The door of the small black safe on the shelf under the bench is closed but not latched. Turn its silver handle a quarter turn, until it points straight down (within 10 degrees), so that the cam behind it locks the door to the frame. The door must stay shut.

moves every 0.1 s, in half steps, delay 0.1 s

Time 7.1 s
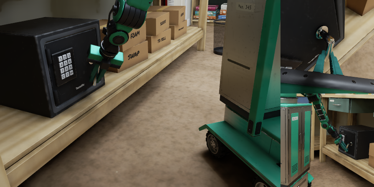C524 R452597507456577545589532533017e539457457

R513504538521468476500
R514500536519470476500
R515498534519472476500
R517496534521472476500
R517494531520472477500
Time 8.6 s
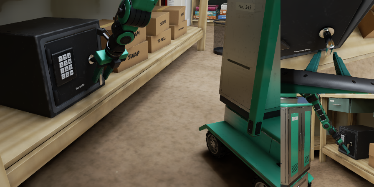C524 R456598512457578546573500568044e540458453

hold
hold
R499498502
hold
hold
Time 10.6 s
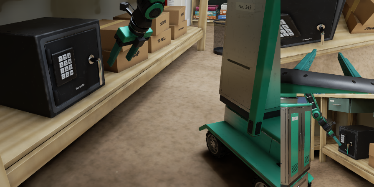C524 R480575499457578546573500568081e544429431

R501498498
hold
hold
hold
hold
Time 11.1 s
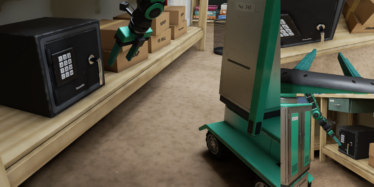C524 R480575499457578546573500568081e544429431

hold
hold
hold
hold
hold
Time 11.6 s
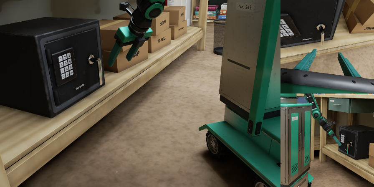C524 R480575499457578546573500568081e544429431

hold
hold
hold
hold
hold
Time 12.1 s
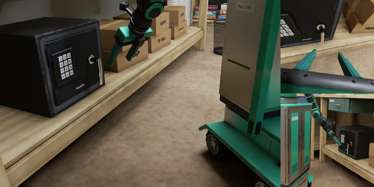C524 R480575499457578546573500568081e544429431

done
